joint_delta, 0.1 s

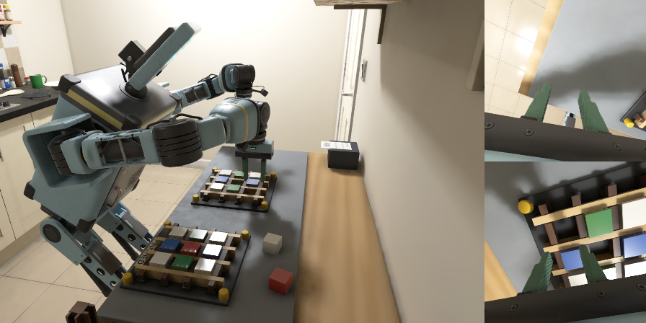R joints 135 14 -95 87 -77 89 -17, 519 -22 940, 0 -1 -100, -100 2 0, 43. L joints 128 71 -74 121 104 -108 -114, 407 342 992, 0 0 -100, 22 -98 0, 43. Torso joints 343. Base. Camera 691 -970 1406, -20 90 -39, 98 22 0

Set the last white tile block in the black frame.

R500571491513494504467507 L499500499500499501500500 T501 B500500500
